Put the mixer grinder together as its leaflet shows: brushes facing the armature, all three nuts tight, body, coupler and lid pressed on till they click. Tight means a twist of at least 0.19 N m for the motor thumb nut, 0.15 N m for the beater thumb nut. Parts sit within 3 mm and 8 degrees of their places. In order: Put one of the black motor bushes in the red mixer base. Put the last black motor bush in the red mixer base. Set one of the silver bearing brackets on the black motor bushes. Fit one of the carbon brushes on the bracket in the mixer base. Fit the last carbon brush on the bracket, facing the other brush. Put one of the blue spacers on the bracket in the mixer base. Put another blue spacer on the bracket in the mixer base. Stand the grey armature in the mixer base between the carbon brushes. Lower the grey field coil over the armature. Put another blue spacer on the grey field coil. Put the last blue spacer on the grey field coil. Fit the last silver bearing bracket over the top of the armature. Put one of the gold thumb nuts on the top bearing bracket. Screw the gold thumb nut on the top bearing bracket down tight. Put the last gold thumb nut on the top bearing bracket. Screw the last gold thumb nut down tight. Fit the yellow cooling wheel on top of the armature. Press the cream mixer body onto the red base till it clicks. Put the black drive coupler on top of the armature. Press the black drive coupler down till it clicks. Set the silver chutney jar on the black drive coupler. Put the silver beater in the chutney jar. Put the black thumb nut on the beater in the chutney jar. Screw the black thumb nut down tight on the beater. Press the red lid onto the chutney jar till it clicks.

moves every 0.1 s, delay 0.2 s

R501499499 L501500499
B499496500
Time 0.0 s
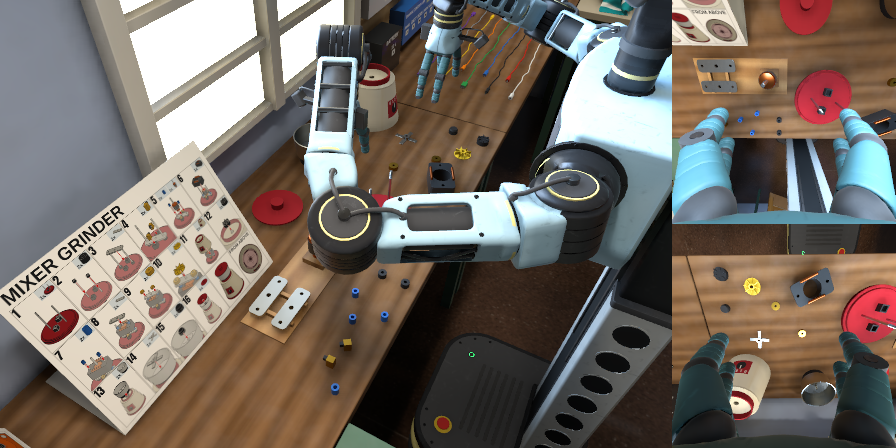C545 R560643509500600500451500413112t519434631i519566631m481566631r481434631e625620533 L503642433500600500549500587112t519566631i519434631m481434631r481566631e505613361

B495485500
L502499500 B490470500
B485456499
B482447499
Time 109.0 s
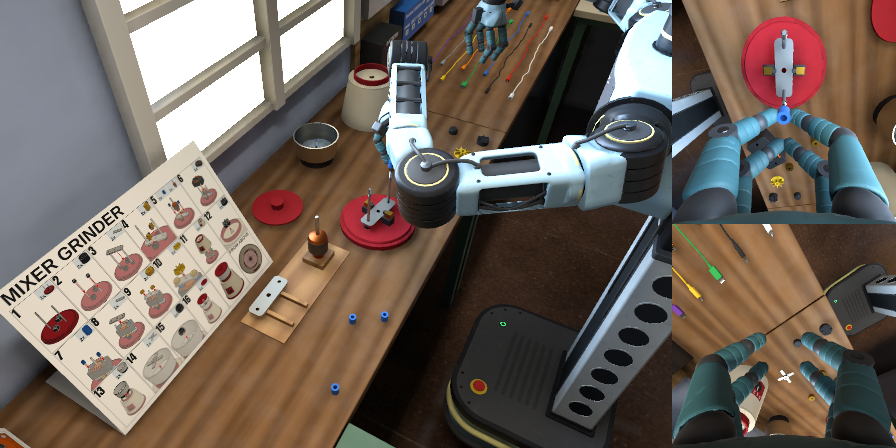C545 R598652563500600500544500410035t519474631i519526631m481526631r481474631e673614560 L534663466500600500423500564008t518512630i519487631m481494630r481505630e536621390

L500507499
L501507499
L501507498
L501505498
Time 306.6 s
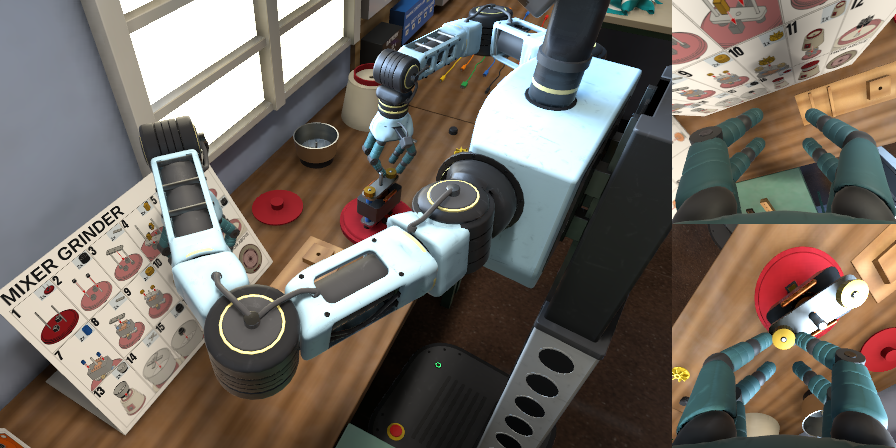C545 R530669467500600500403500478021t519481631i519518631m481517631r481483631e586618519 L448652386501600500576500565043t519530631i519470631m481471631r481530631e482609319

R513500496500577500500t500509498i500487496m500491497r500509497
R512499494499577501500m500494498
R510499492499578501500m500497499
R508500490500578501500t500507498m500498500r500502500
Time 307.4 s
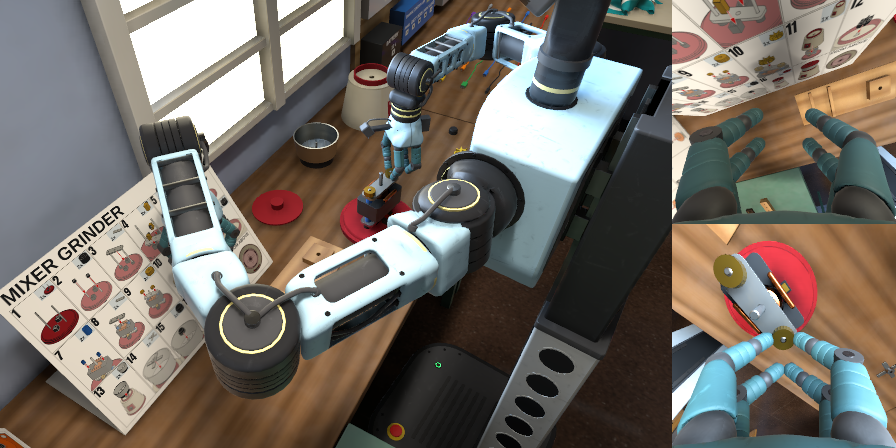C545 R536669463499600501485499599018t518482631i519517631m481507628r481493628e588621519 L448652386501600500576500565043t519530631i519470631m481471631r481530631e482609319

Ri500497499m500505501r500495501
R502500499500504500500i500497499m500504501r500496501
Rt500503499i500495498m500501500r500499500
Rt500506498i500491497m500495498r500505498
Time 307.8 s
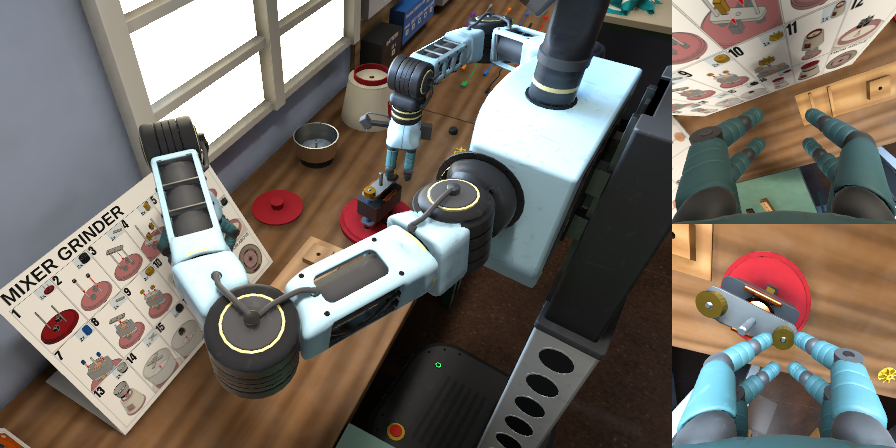C545 R536669461500600500522500598020t518481631i519517631m481513630r481487630e586622518 L448652386501600500576500565043t519530631i519470631m481471631r481530631e482609319

Rt500508497i500487495m500491496r500509496
R501499501500498500500t500504499i500494498m500496499r500504499
R501499501500494500500t500499500i500501500m500504501r500496501
R501499503500480500500t500497500i500503500m500508502r500492502
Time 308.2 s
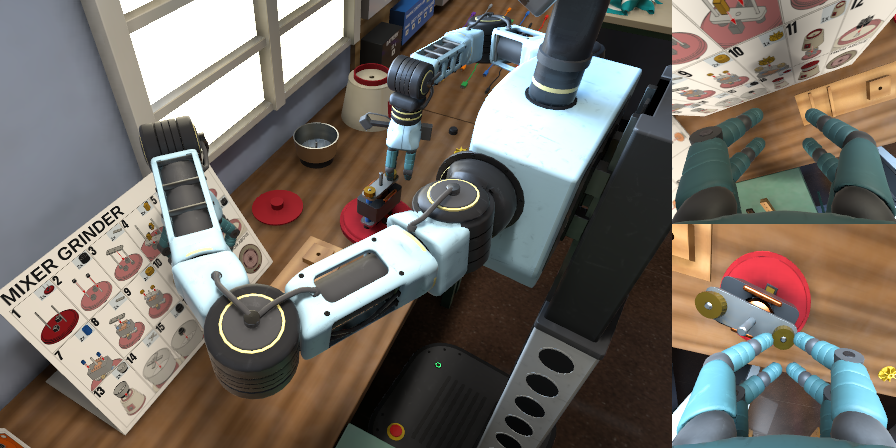C545 R536669461500600500522500598018t518482630i519517631m481509628r481492628e586622518 L448652386501600500576500565043t519530631i519470631m481471631r481530631e482609319

R501499507500459500500t500495500i500505500m500510502r500490502
R500500510500440500500
R498500511500429500500t500499500i500503500m500506501r500494501
R496500511500424500500m500505501r500495501
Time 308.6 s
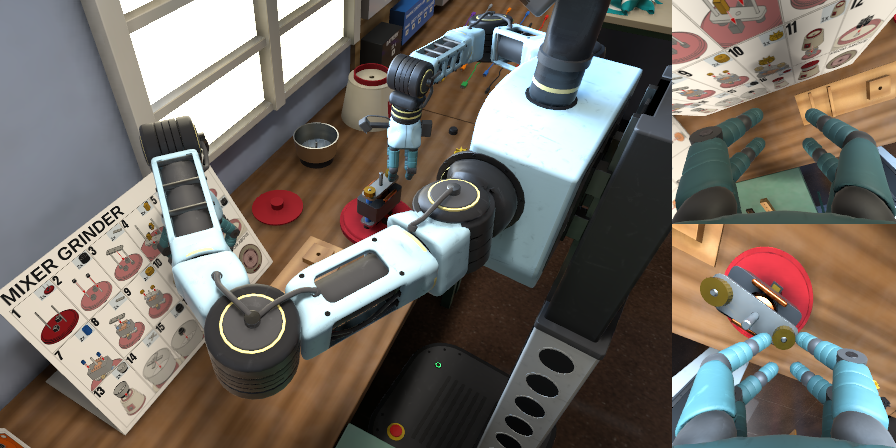C545 R536669462500600500496500600026t518478631i519521631m481516630r481484630e587622518 L448652386501600500576500565043t519530631i519470631m481471631r481530631e482609319

R494499510500423500500t500500501e502492502
R492499508500422500500r500497501e498490501
R490499506501422500500m500502500
R489500503501422500500
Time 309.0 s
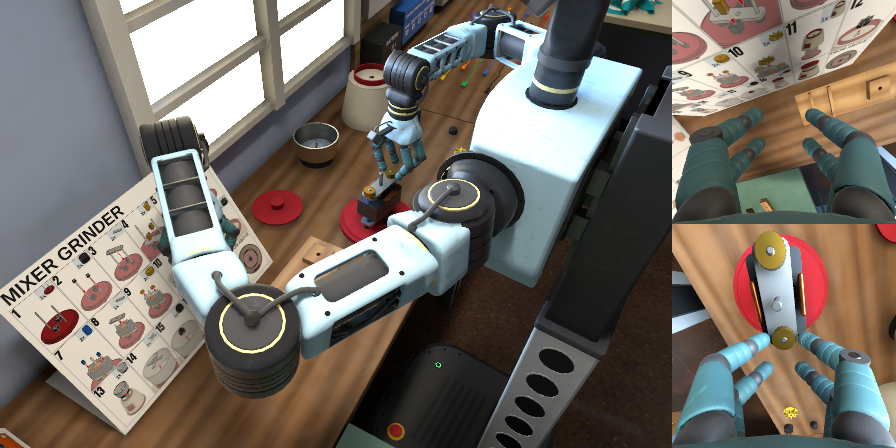C545 R534669465500600500424500565029t518478631i519523631m481521631r481479631e588620519 L448652386501600500576500565043t519530631i519470631m481471631r481530631e482609319

R489500500500422500500m500501500r500499500
R491500499500437500500t500506500i500495500m500496501r500505500
R496499500500464500500
R501499501500500501500i500495500m500495500
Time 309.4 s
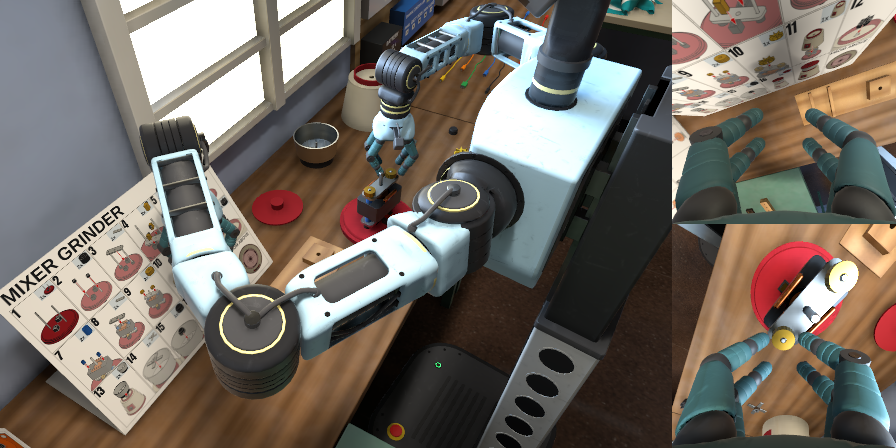C545 R530669466500600500401500486029t518477632i519523631m481522631r481478631e586618519 L448652386501600500576500565043t519530631i519470631m481471631r481530631e482609319

R507499501500534501500t500503499i500497499m500497499r500503499
R511500500500558501500t500506497i500493497m500494497r500506497
R513500499500571500500t500508496i500489496m500491496r500509496
R513500497499576500500
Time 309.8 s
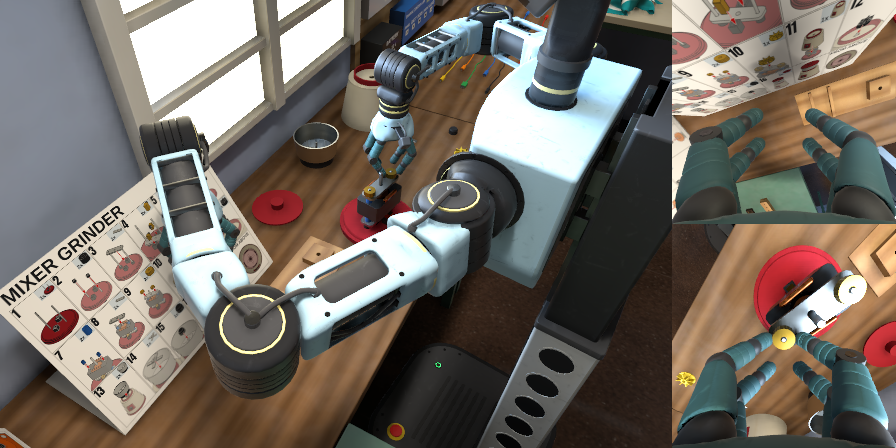C545 R530669467499600500401499486022t518481632i519519631m481517631r481483631e586617519 L448652386501600500576500565043t519530631i519470631m481471631r481530631e482609319

R512499495499577500500i500489496m500494498r500507498
R510499492499578501500t500508498i500488496m500495499r500505499
R508499491500578500500
R506499489500578500500i500488496e495505498
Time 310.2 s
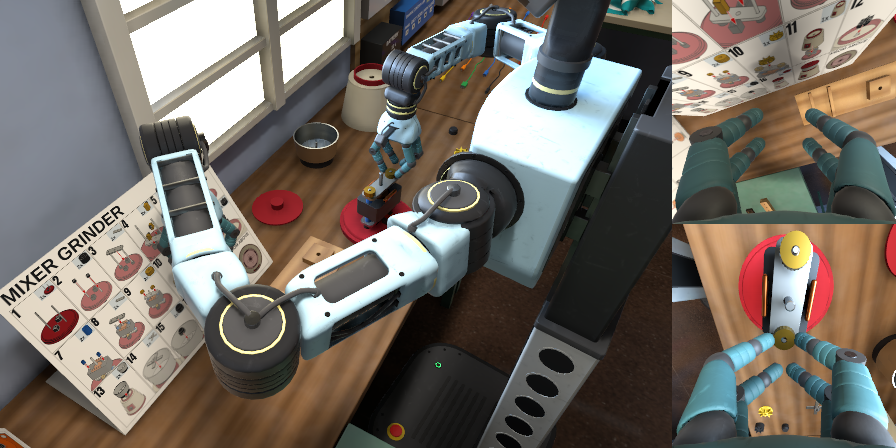C545 R534669466500600500422499562019t518483630i519518630m481509627r481492627e588619519 L448652386501600500576500565043t519530631i519470631m481471631r481530631e482609319

R504499488499578500500e493504497
R503500490499563501500t500504499i500494499m500499500r500501500
R502500494500537501500t500500499i500500499m500501500r500500499
R501499500500501500500t500498500i500502500m500502500r500498500
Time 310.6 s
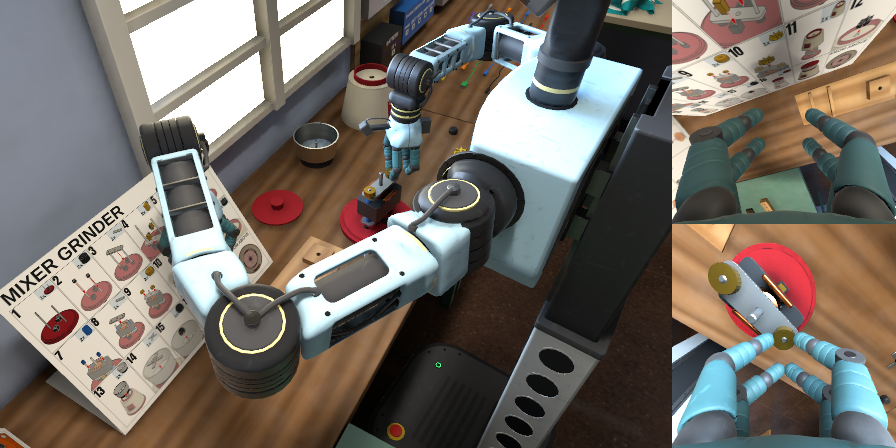C545 R536669462500600500495500600018t518483631i519517631m481508628r481493628e587621519 L448652386501600500576500565043t519530631i519470631m481471631r481530631e482609319

R501499506500466500500t500496500i500504500m500505500r500495500
R500499510500442500500t500496500i500504500
R499500511500429500500
R496500511501424500500t500499500i500501500m500507502r500493502
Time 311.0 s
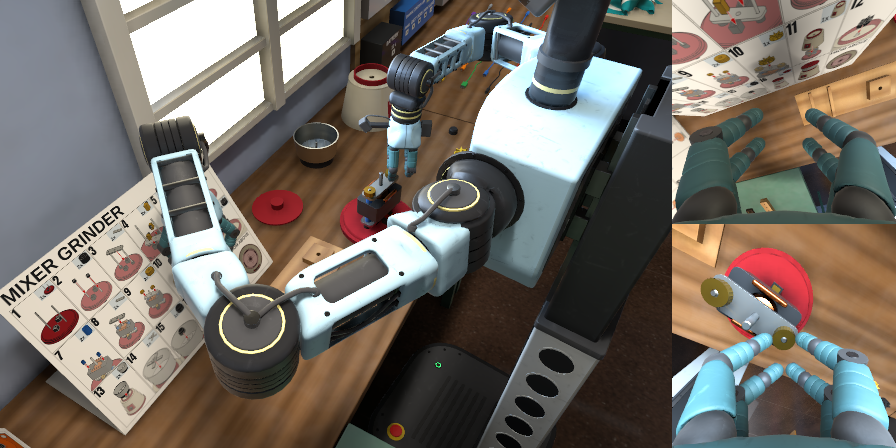C545 R536669462499600500496500600024t518480631i519520631m481510628r481491627e587621518 L448652386501600500576500565043t519530631i519470631m481471631r481530631e482609319

R494500510501423500500m500508502r500491502
R492499508501422500500m500508502r500491502
R490499506500422500500m500506502r500493502
R489500503500422500500
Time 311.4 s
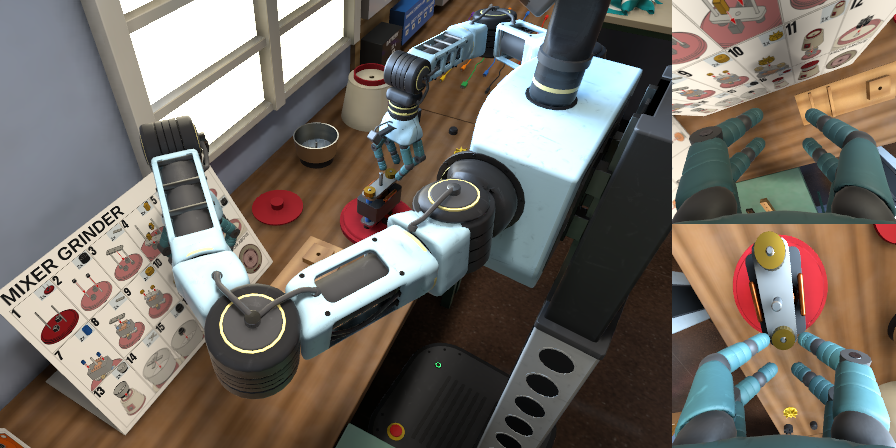C545 R534669466499600500424499565028t518478631i519522631m481517629r481483629e588620519 L448652386501600500576500565043t519530631i519470631m481471631r481530631e482609319

R489500501500422500500
R491500499501437500500t501504500i500496500m500496500r500503500
R496499499501464500500m500496500r500504500
R501499500500500500500t500504500i500496500m500496500
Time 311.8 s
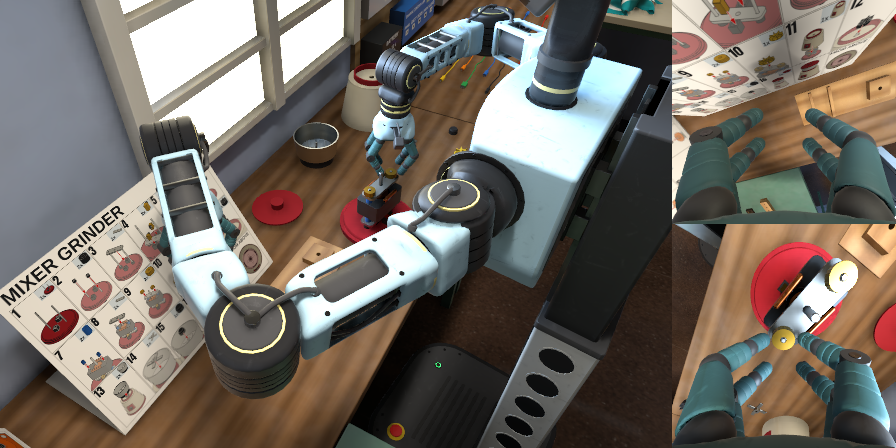C545 R530669467500600500401500486028t518478631i519522631m481521631r481478631e587618519 L448652386501600500576500565043t519530631i519470631m481471631r481530631e482609319

R507499501500534500500t500501500i500499500m500499500r500500501e506498503
R511500501500558501500t500503499i500495499m500496499r500504499
R513500499500571501500t500507498i500490497m500491497r500509497
R513500497500576500500t500508497i500488496m500489496r500511496
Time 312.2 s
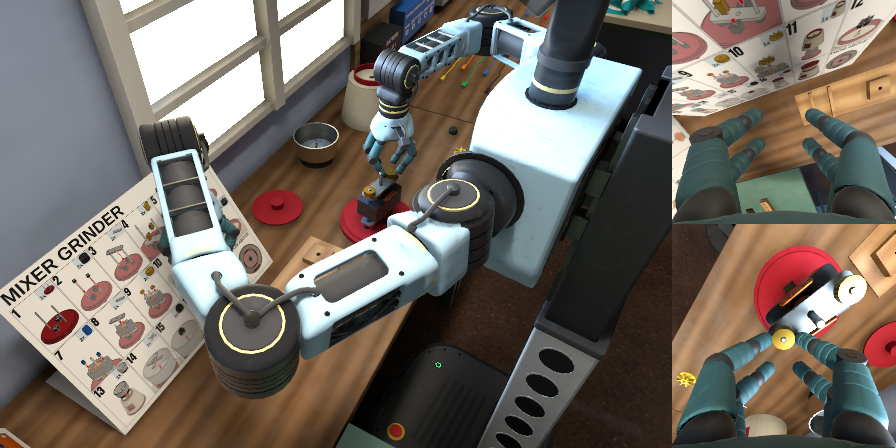C545 R530669467500600500401500486023t518481631i519519631m481518631r481481631e586618519 L448652386501600500576500565043t519530631i519470631m481471631r481530631e482609319

R512500494499577500500
R510499492499578500500t500508498i500487496m500493498r500507498
R509499491499578501500r500504499
R506499489500578501500
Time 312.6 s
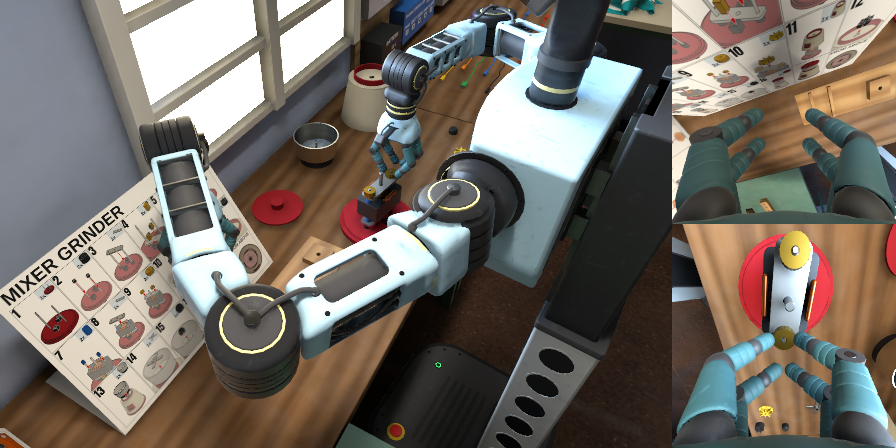C545 R534669466500600500422499562018t518483630i519518631m481508627r481491627e588619519 L448652386501600500576500565043t519530631i519470631m481471631r481530631e482609319

R504500488500578500500m500499500r500501500
R502500490499565500500t500507498i500491497m500501501r500499501
R501500493499542500500t500505498i500493497m500503501r500497501
Rt500503499i500495498m500505502r500495502
